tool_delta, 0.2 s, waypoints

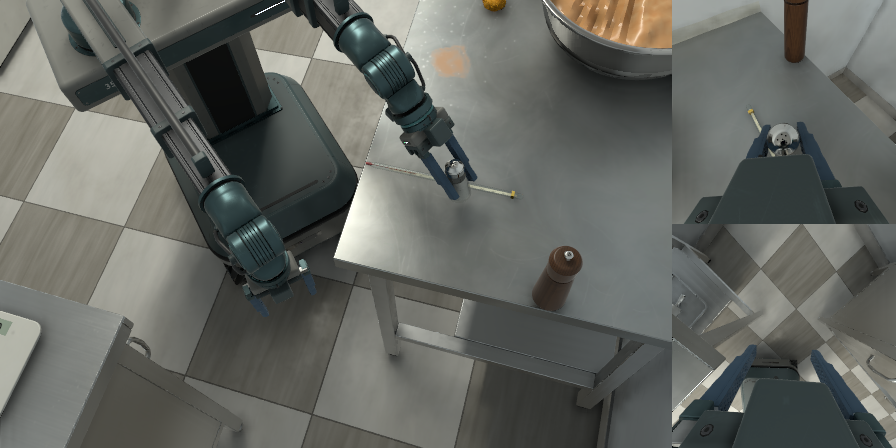R -221 1088 383, 0 100 0, -91 0 -41, 80. L 90 1027 560, 47 75 -47, -70 -1 -71, 37. Camera 1093, -11 90 43, 99 12 0

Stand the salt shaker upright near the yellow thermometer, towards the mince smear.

R500500500 L511446510501500500490
